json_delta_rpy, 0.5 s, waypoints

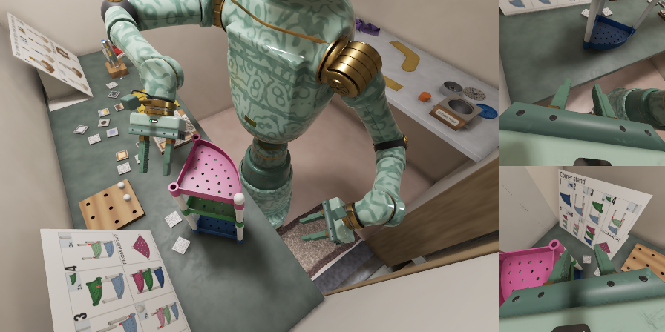R 533 70 318, 62 49 -62, 61 -79 -1, 44. L 310 392 118, 53 -49 -69, -71 -70 -5, 40. Base. Camera 587 415 754, -41 -38 -83, -71 70 3

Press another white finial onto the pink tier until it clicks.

{"right": {"position": {"x": 33.7, "y": -127.6, "z": -152.6}, "rotation": {"roll": -0.5, "pitch": 0.4, "yaw": -16.7}}, "left": {"position": {"x": -0.1, "y": 0.1, "z": -0.1}}, "base": {"forward": -0.1, "left": 0.0, "turn_left": 0.0}}
